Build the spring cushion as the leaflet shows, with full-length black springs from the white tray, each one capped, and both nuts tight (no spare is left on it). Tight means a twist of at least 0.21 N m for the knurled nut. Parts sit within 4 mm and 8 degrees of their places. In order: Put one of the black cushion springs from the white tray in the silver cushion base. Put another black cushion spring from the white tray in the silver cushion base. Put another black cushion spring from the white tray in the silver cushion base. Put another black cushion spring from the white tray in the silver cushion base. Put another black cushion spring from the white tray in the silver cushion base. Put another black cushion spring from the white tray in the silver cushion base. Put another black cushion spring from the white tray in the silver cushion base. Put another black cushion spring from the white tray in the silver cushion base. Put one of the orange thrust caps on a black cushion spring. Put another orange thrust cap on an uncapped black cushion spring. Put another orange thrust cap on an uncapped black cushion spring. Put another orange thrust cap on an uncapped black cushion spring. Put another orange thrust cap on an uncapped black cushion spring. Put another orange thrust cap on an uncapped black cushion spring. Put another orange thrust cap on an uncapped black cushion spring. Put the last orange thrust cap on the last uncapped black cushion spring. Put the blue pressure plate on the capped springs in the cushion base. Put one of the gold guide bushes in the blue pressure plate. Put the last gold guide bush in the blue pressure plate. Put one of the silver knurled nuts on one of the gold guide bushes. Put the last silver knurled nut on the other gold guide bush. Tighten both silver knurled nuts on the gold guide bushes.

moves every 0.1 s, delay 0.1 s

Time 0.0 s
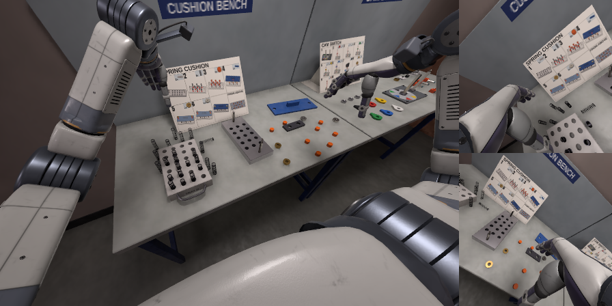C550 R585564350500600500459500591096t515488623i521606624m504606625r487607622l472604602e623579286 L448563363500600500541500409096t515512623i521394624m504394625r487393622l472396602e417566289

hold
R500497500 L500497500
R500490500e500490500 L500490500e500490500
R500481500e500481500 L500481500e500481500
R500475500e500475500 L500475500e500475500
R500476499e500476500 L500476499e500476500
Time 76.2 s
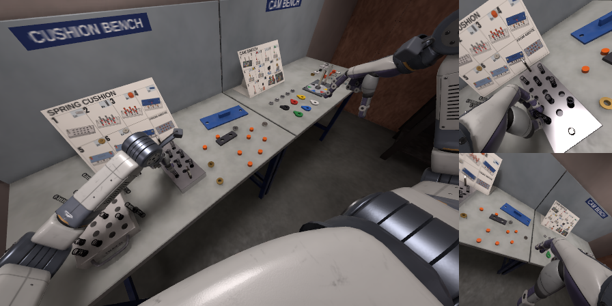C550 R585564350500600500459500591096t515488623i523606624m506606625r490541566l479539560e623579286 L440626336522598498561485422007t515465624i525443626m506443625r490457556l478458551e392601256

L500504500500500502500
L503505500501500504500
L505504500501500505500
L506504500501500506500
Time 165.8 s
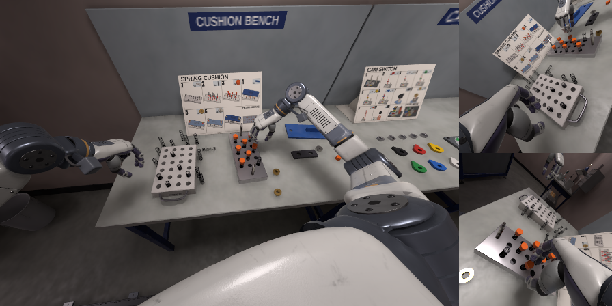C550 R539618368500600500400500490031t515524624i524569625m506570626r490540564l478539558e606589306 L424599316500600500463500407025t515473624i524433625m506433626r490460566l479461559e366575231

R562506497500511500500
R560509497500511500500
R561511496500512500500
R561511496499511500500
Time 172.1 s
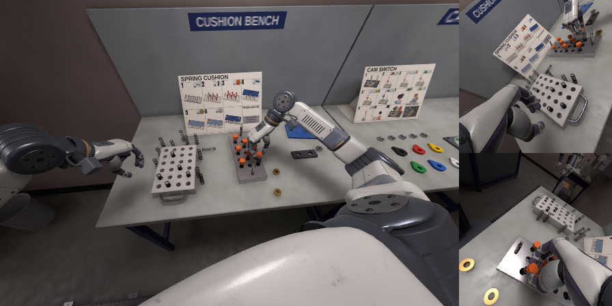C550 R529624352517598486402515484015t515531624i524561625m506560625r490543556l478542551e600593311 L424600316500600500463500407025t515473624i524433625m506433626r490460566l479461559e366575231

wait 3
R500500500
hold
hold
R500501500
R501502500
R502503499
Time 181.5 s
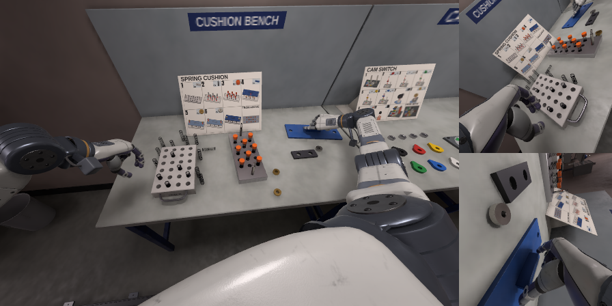C550 R617639410504573568400500505057t515497625i515595627m506544574r490541566l478539559e604590309 L424600316500600500463500407025t515473624i524433625m506433626r490460566l479461559e366575231

Rt501511502i501486502m500500499r500500499l500500499
Rt502533500i502466499m500500497r500500497l500500497
Rt502540498i503461496m500500497
Rt502546495i503455492m500500497r500500497l501501497
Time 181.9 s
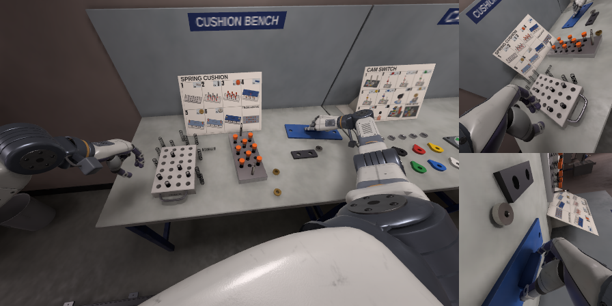C550 R617640410504573568400500505051t515501626i516591627m506543572r490541564l479539557e603590309 L424600316500600500463500407025t515473624i524433625m506433626r490460566l479461559e366575231

Rt501543495m500500497r500500497
Rm500500497l501501498
Rm500500497r500500497l500500498
Rm500500497l500500498
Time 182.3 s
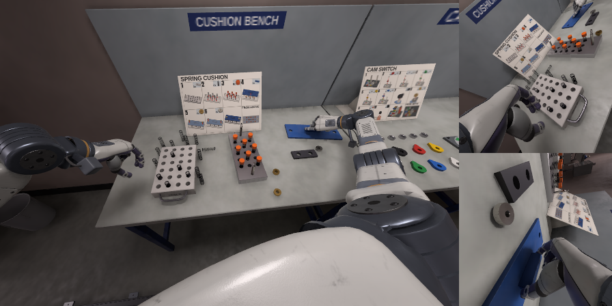C550 R616640410503573568400500505050t515502626i515590627m506543567r490540560l479540554e603590309 L424600316500600500463500407025t515473624i524433625m506433626r490460566l479461559e366575231

hold
Rm500500497r500501498l500501498
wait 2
Rt500522500i501477499
Rt500501500i500499500m500500501r500499501l500499501
Rt500498500i500502500
Rt500497500i500504500r500500501
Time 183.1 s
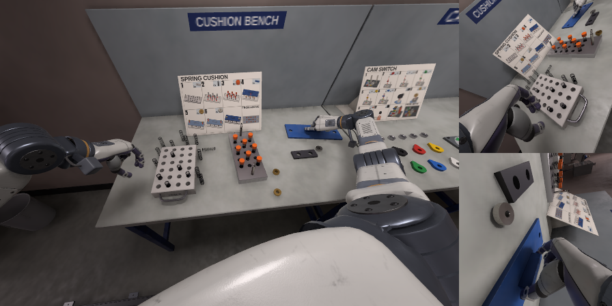C550 R616640410504573568400500505053t515499626i515592626m506543565r491540558l478540552e603590309 L424600316500600500463500407025t515473624i524433625m506433626r490460566l479461559e366575231

Rt500493499i500509499m500500503r500500502l500500502
Rt499497499i500503499m500500509r499500508l501499507
Rt500509501i501490501m500500507r499500506l501499505
Rt500522502i501476501m500501501r500501501l500500501
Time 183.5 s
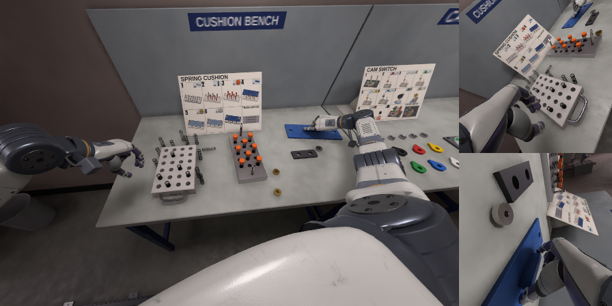C550 R616640410504573568400500505056t515497625i515594626m506543572r490540564l479539558e603590309 L424600316500600500463500407025t515473624i524433625m506433626r490460566l479461559e366575231

Rt500500499i500502499m500500502r500500502l500500502
Rt500504500i500496500m500500501r500500501l500500501
Rt501518501i501481501m500500499r500500499l500500499
Rt501533499i502466498m500500497r500500497
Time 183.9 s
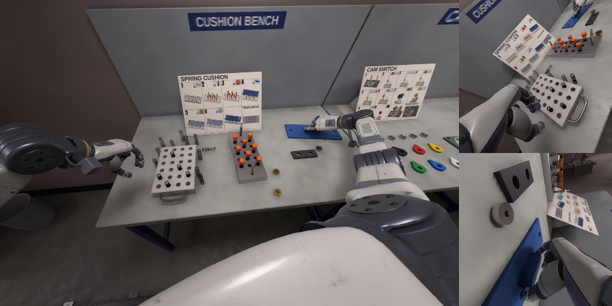C550 R616640410504573568400500505052t515501625i515591626m506543572r490540565l479539558e603590309 L424600316500600500463500407025t515473624i524433625m506433626r490460566l479461559e366575231

Rt502538498i503462496m500500497r500500497l501500497
Rt502542496i503458494m500500497r500500497l501501498
Rt502544495i503457493m500500497r500500497l501501498
Rt502545494i503455492m500500497l500501498
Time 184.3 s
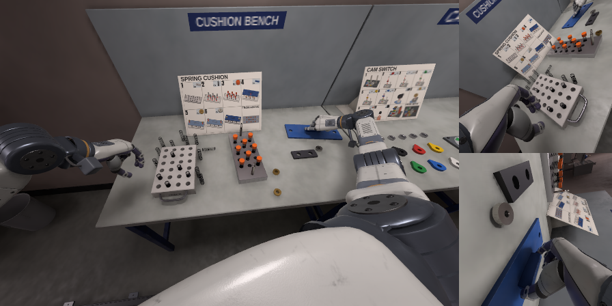C550 R616640410504573568400500505050t515502626i515590626m506544568r490540561l479540555e603590309 L424600316500600500463500407025t515473624i524433625m506433626r490460566l479461559e366575231

Rm500500497r500501497l500500498
hold
Rm500500497r500501497l500501498
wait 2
Ri505455492m500501499r499501499l500500499
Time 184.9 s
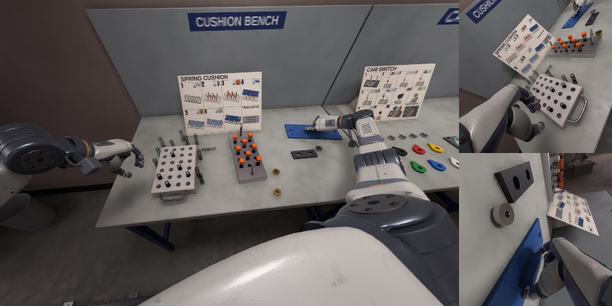C550 R616640410504573568400501505050t514502626i514590626m507544563r490542557l478542552e603590309 L424600316500600500463500407025t515473624i524433625m506433626r490460566l479461559e366575231

R500497500500501501500
R497484499500502501500
R492469496500504500500e522502474
R482457492501507500500
R473453486501510500500
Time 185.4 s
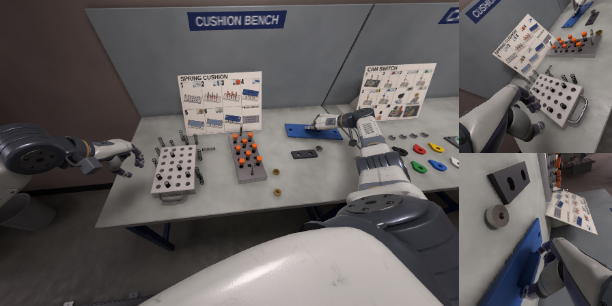C550 R615635409506574567400500509050t518502626i516590627m507545563r489542556l478541551e609590300 L424599316500600500463500407025t515473624i524433625m506433626r490460566l479461559e365575230

R464459482501513500500
R460463482501514500500
R455470482501515500500t498545493r500501500
R454474482501516501500
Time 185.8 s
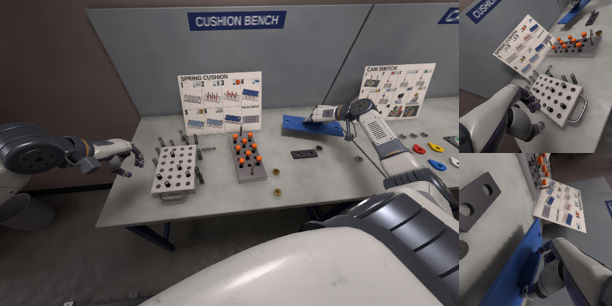C550 R603621404518574565403501526050t518502626i516590627m507545563r489542556l478541551e619588287 L424599316500600500463500407025t515473624i524433625m506433626r490460566l479461559e366575231

R453476480501516501500
R453479480501516501500
R453481480500517501500e499503499
R454484481500517501500e493510506
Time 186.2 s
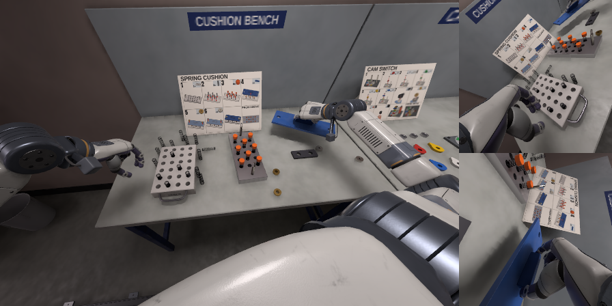C550 R586614397531573561411501545050t517503626i516590627m507545563r490543556l478541551e621586283 L424599316500600500463500407025t515473624i524433625m506433626r490460566l479461559e366575231

R455485481500517501500
R455486481501517500500
R454487480501518500500
R455488481500518500500
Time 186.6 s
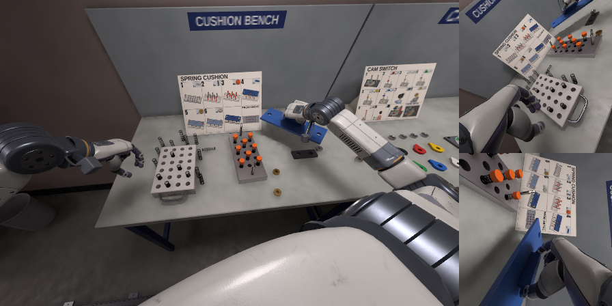C550 R569610389544573552423500564050t517503626i516590627m507545563r490543556l478541551e616591289 L424599316500600500463500407025t515473624i524433625m506433626r490460566l479461559e366575231

R456489482500517500500e467523532
R455491481500517500500
R454492481500517500500
R454492481500518500500
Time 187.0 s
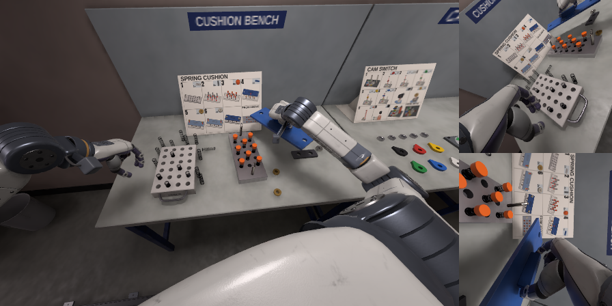C550 R553607382554574541440500580050t517502626i516590627m507545563r490543556l478541551e602600301 L424599316500600500463500407025t515473624i524433625m506433626r490460566l479461559e366575231

R455493482500517500500
R455494482500517499500
R462495484500514499500t498544493
R470497487500511500500
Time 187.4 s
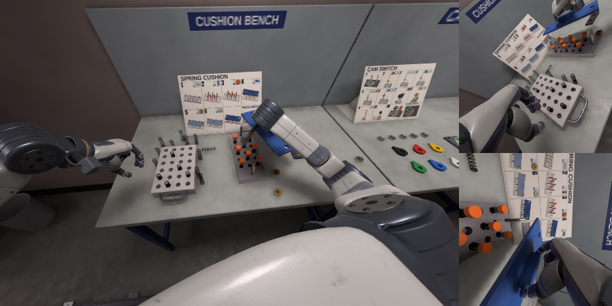C550 R537606375562574527459500591050t517503626i516590627m507545563r490543556l478541551e581607312 L424599316500600500463500407025t515473624i524433625m506433626r490460566l479461559e366575231

R476497490501508500500e462514506
R477497491501508500500e439534489
R473500489500510500500e420543477
R468504486499513500500e412539471
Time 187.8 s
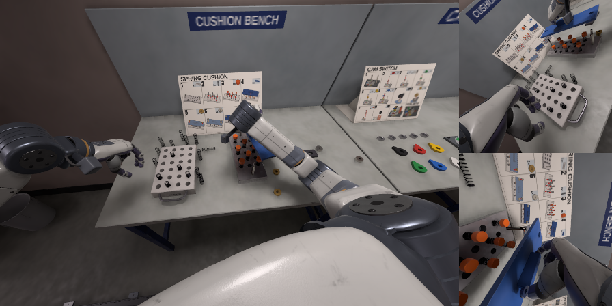C550 R528605372564574521470499595050t516503625i516590627m507545563r490543556l478541551e560618309 L424599316500600500463500407025t515473624i524433625m506433626r490460566l479461559e365575231

R470506486500512499500e430524474
R478507489500509499500e456513482
R489505494
hold
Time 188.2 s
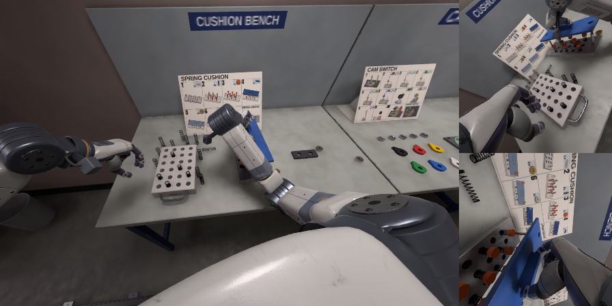C550 R519609367567574511484500599050t516502625i516590627m507545563r490543556l478541551e542624302 L424600316500600500463500407025t515473624i524433625m506433626r490460566l479461559e366575231

hold
hold
hold
hold
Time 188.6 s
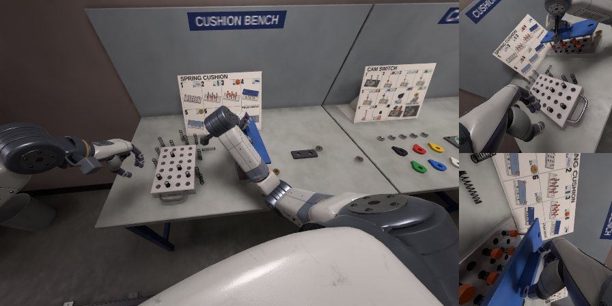C550 R518609367567574511484500599050t516502625i516590627m507545563r490543556l478541551e541624302 L424599316500600500463500407025t515473624i524433625m506433626r490460566l479461559e366575231

hold
hold
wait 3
R500497498
hold
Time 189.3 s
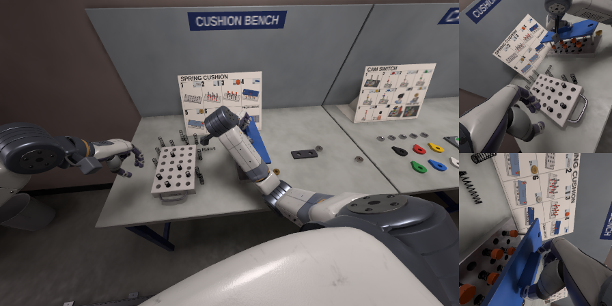C550 R518609367567574511484500599050t516502625i516590627m507545563r490543556l478541551e541624302 L424599316500600500463500407025t515473624i524433625m506433626r490460566l479461559e366575231

hold
hold
hold
R498498499
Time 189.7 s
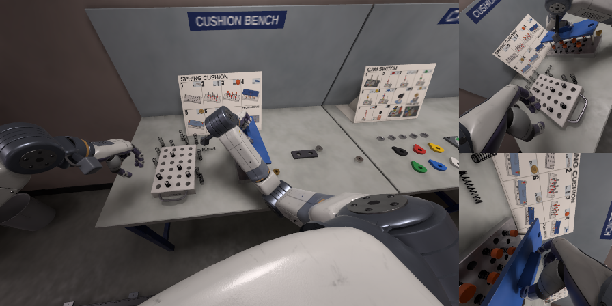C550 R518609367567574511484500599050t516502625i516590627m507545563r490543556l478541551e542624302 L424599316500600500463500407025t515473624i524433625m506433626r490460566l479461559e366575231

R497499499
R497501499
R498502499
R499503499
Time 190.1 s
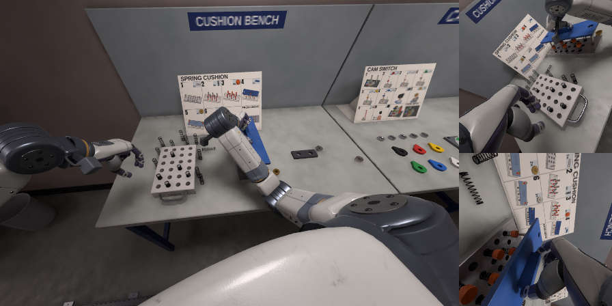C550 R518610367567574511484500599050t516502625i516590627m507545563r490543556l478541551e541625301 L424599316500600500463500407025t515473624i524433625m506433626r490460566l479461559e366575231

R500503499
R500503499
R500503500
R499503499
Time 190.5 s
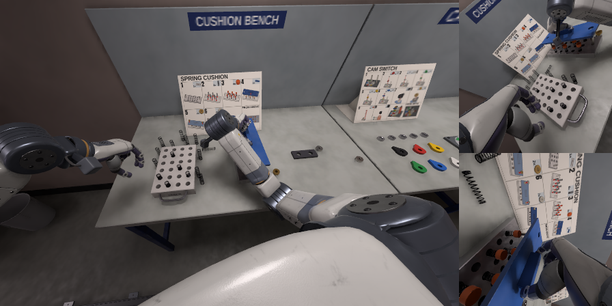C550 R518613367567574511484500599050t516502625i516590627m507545563r490543556l478541551e542625300 L424599316500600500463500407025t515473624i524433625m506433626r490460566l479461559e366575231

R499503499
R499503499
R499503499
R499503499
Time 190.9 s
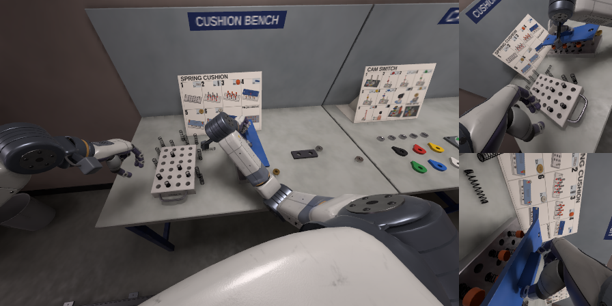C550 R518615367567574511484500599050t516503625i516590627m507545563r490543556l478541551e543626299 L424599316500600500463500407025t515473624i524433625m506433626r490460566l479461559e366575231

R499503499
R499503499
R500503499
R500504499
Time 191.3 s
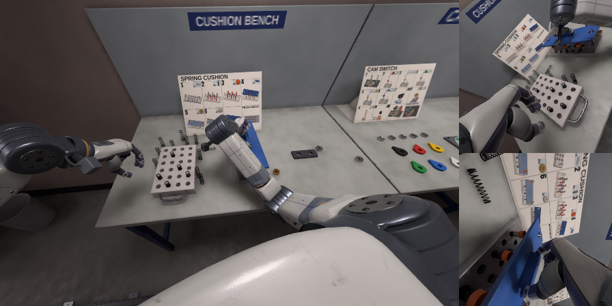C550 R518617367567574511484500599050t516502625i516590627m507545563r490543556l478541551e543627298 L424599316500600500463500407025t515473624i524433625m506433626r490460566l479461559e366575231

R500504499
R499503499
R499503499
R499503499
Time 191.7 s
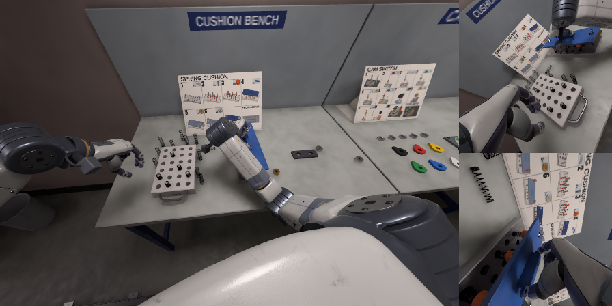C550 R518619367567574511484500599050t516503625i516590627m507545563r490543556l478541551e544628296 L424599316500600500463500407025t515473624i524433625m506433626r490460566l479461559e366575231

R499503499
R499501499
hold
hold
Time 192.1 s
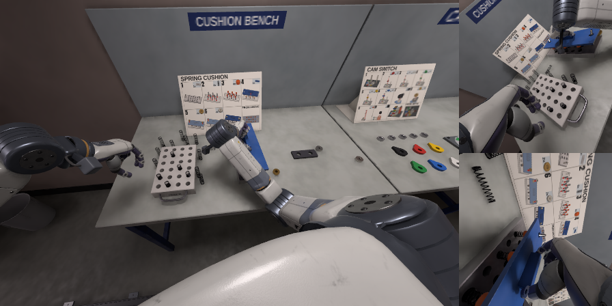C550 R518621367567574511484500599050t515503625i515590626m507545563r490543556l478541551e544628296 L424599316500600500463500407025t515473624i524433625m506433626r490460566l479461559e366575231

R500498499
R500496499
R500495499
R500494500
hold
R499495499500500499500
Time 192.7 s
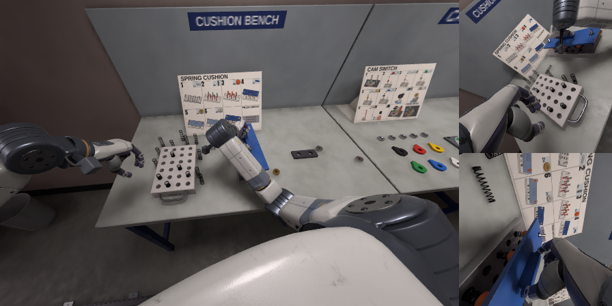C550 R518620367567574511484500599050t515503625i516590627m507545563r490543556l478541551e544628296 L424599316500600500463500407025t515473624i524433625m506433626r490460566l479461559e366575231

hold
hold
hold
hold
